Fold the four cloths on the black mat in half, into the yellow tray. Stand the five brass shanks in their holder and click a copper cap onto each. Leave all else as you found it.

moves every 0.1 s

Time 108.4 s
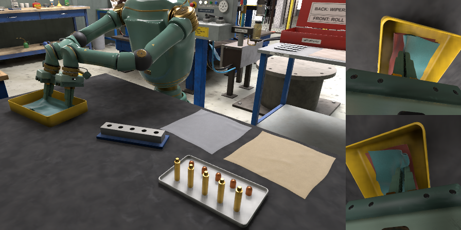C526 R353617531471595487553528580007e372564611 L386615510485596477447473420002e467569524

L501502502501500499500
hold
hold
hold
R500499500500500500510 L501499500500500500514
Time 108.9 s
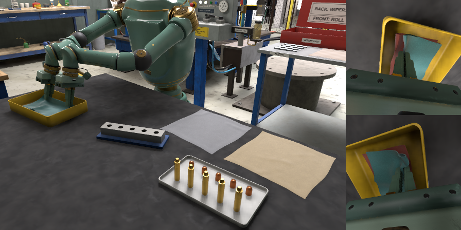C526 R353618532472595488553526581007e372564610 L386616511486597478447474420002e466570525

hold
hold
L500499501
R502498501 L501497502
R502495502 L501495502
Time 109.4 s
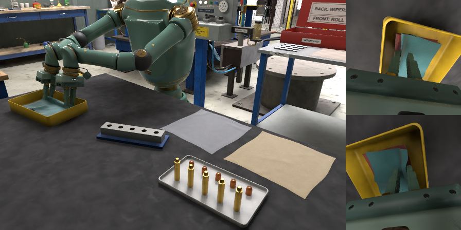C526 R353618532472595488553526581017e372564610 L386615511486597478446474419016e466570525

R502491503501500500500 L502491503501500500500
R502487503 L503487504502500499500
R502484503502501499500 L503484504502500499500
R501483502 L502483502502500499500
R501483501502500499500 L501483501502499499500
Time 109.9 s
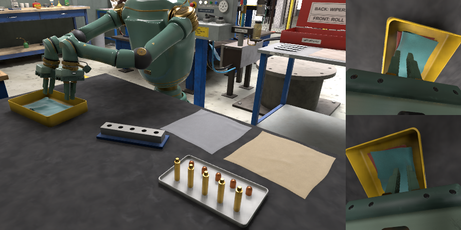C526 R354611533473596490554523581017e371561610 L387608512487597481446478419016e466567523

R501484502 L501484501502499499500
R501485501502500499500 L501485501501500499500
R501488501 L500488501501500499500
R501493501 L500493501
R500497501
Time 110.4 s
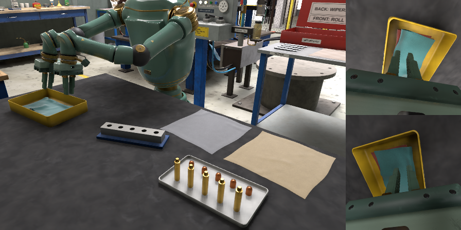C526 R354605533474596493554521581017e370558609 L387603513489598483446480418016e465564523

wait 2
R501499500
hold
R501499501 L501498501
R502497504500499498500 L502497504
R505494508499499496504 L504494508501501499504
